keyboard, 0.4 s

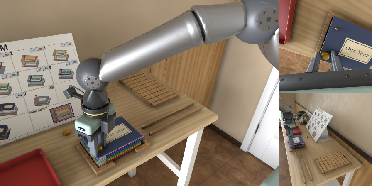R -88 468 454, 0 100 0, 45 0 89, 28. Camera 536, 3 53 84, 100 -6 0

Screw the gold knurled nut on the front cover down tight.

> e30 x15
